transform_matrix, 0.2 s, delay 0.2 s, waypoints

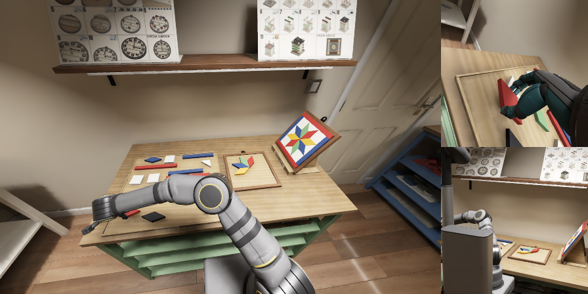R 362 499 60, 0 0 -100, 89 45 0, 35, tips 13 14 104, 20 62 105, 6 62 105. Base. Camera 24 150 645, 76 -10 -64, -12 -99 0
matrix: -0.449 0.893 0.001 0.362 0.893 0.449 -0.002 0.499 -0.002 0.000 -1.000 0.060; gripper: 0.035; thumb: 0.013 0.014 0.104; index: 0.020 0.062 0.105; middle: 0.006 0.062 0.105
base: 0.000 0.000 0.000

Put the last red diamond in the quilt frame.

matrix: -0.671 0.741 -0.004 0.427 0.741 0.671 -0.001 0.380 0.002 -0.004 -1.000 0.060; gripper: 0.021; thumb: 0.013 0.024 0.103; index: 0.020 0.058 0.104; middle: 0.005 0.057 0.104
base: 0.000 0.000 0.001
